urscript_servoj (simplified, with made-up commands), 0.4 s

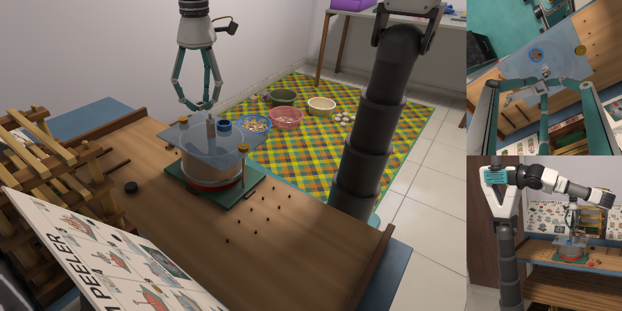R joints 39 65 -53 129 68 -93 26, 431 -304 238, 0 1 -100, 87 50 1, 22, tips 0 -22 198, 9 4 196, -18 10 199. Torso joints 538. Base. Camera 866 172 567, -60 -53 -60, -65 76 -2
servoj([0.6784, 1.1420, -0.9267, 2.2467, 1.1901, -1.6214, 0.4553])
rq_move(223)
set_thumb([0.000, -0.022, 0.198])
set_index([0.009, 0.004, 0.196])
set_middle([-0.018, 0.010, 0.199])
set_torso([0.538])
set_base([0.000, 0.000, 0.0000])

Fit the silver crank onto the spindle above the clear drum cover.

servoj([0.6868, 1.1148, -0.9545, 2.2650, 1.1436, -1.6623, 0.4603])
rq_move(245)
set_thumb([-0.001, -0.004, 0.193])
set_index([0.008, 0.003, 0.196])
set_middle([-0.001, -0.012, 0.189])
set_base([0.000, 0.000, -0.0002])
